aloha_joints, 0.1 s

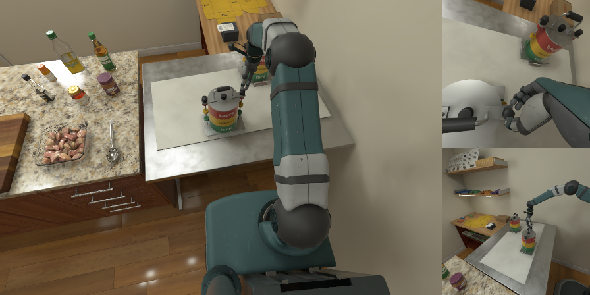R joints 1 57 65 58 28, 664 18 244, -53 30 -80, 69 -39 -60, 26, tips 15 27 124, 23 68 125, 7 68 125. Torso joints 881. Base. Head -4 62. Camera 4 168 934, 46 -3 -88, -7 -100 0
[0.018, 1.003, 1.128, 1.013, 0.494, 0.27, 0.015, 0.027, 0.124, 0.023, 0.068, 0.125, 0.007, 0.068, 0.125, 0.881, 0.000, 0.000, 0.000, -0.074, 1.086]

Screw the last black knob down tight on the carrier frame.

[-0.013, 1.047, 1.043, 1.054, 0.024, 0.27, 0.015, 0.026, 0.124, 0.023, 0.067, 0.125, 0.007, 0.068, 0.125, 0.881, 0.000, 0.000, 0.000, -0.074, 1.085]
